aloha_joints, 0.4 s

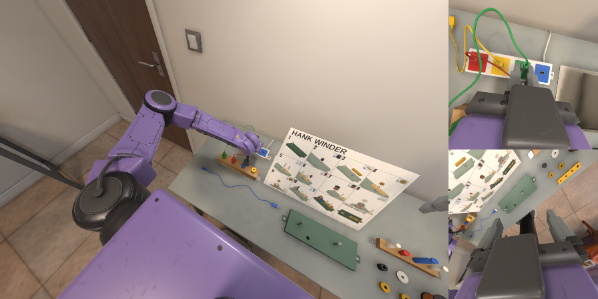R joints 154 77 52 120 65 133 -158, 381 -330 384, 0 0 -100, -48 -88 0, 94. L joints 88 38 63 102 -125 -66 111, 591 153 79, 63 3 -78, 5 -100 0, 15. Torso joints 785. Base. Camera 111 38 710, 48 30 -82, 53 -85 0
[1.539, 0.666, 1.094, 1.781, -2.187, -1.148, 1.943, 0.16, 2.695, 1.342, 0.908, 2.097, 1.129, 2.329, -2.766, 1.00, 0.785, 0.000, 0.000, 0.000]

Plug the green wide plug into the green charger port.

[1.501, 0.655, 1.091, 1.761, -2.244, -1.140, 1.958, 0.00, 2.691, 1.346, 0.907, 2.102, 1.128, 2.323, -2.761, 1.00, 0.787, 0.000, 0.000, 0.000]
